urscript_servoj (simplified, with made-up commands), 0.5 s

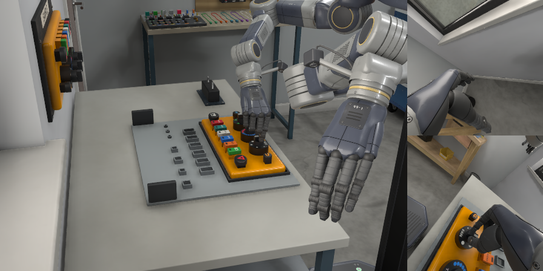R joints 51 82 -104 106 104 -48 -44, 388 -76 81, 1 2 -100, 2 100 2, 3, tips 14 33 125, 16 57 126, 7 45 63, -10 43 56, -22 42 51. L joints -1 82 58 91 -58 -93 -35, 473 506 282, 0 0 -100, -73 -68 0, 96, tips 15 12 123, 21 -106 124, 4 -106 125, -13 -107 122, -28 -104 102. Torso joints 608. Base. Camera 785 1051 673, -18 -88 -45, -98 21 -1
right: servoj([0.8844, 1.4355, -1.8188, 1.8498, 1.8114, -0.8297, -0.7616])
right: rq_move(246)
right: set_thumb([0.014, 0.033, 0.125])
right: set_index([0.016, 0.057, 0.126])
right: set_middle([0.007, 0.045, 0.063])
right: set_ring([-0.010, 0.043, 0.056])
right: set_little([-0.022, 0.042, 0.051])
left: servoj([-0.0228, 1.4391, 1.0051, 1.5943, -1.0075, -1.6225, -0.6113])
left: rq_move(0)
left: set_thumb([0.015, 0.012, 0.123])
left: set_index([0.021, -0.106, 0.124])
left: set_middle([0.004, -0.106, 0.125])
left: set_ring([-0.013, -0.107, 0.122])
left: set_little([-0.028, -0.104, 0.102])
set_torso([0.608])
set_base([0.000, 0.000, 0.0000])

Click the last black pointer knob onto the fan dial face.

right: servoj([0.8871, 1.4518, -1.7945, 1.8611, 1.8224, -0.8475, -0.7469])
right: rq_move(123)
right: set_thumb([0.015, 0.003, 0.124])
right: set_index([0.015, 0.090, 0.126])
right: set_middle([0.006, 0.044, 0.074])
right: set_ring([-0.010, 0.041, 0.065])
right: set_little([-0.021, 0.040, 0.058])
left: servoj([-0.0233, 1.4379, 1.0057, 1.5945, -1.0069, -1.6218, -0.6114])
set_base([0.000, 0.000, 0.0002])
